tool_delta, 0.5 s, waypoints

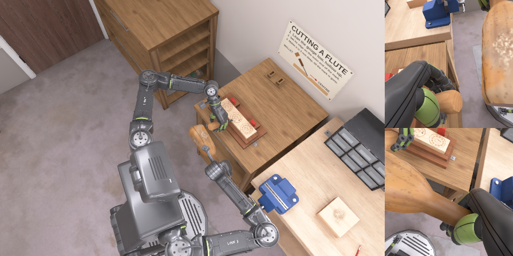R 82 1276 368, -33 94 2, 85 29 45, 0, tips 13 51 118, 20 39 121, 5 35 117, -11 44 118, -27 46 108. L 79 1303 598, -31 92 -23, -80 -12 59, 26, tips -13 -22 119, 21 -59 124, 5 -66 125, -12 -72 122, -27 -68 108. Base. Camera 2278, -2 91 42, 100 2 0

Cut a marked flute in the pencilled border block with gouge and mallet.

R498456492504503487500t506527485i497481488m499500501r500500500l501500500 L502501500500500500486t519465493i499513494m500508497r500507499l501504500 B500500500
